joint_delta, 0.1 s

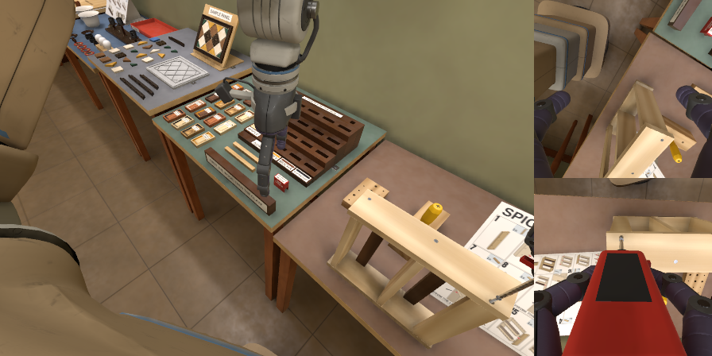R joints 133 22 -122 101 -68 36 91, 392 -208 428, 0 2 -100, 27 96 2, 34, tips 0 -27 145, 0 24 146. L joints 123 25 -102 107 -83 29 7, 361 195 422, -1 -1 -100, 96 28 -1, 100, tips 0 59 146, 0 -58 146. Torso joints 651. Base. Camera 84 41 739, 57 35 -74, 52 -86 0

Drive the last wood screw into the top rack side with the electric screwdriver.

R501500500499499502499485t500539481i500448466 L500500500500500500500499t500500500i500500500 B500500500
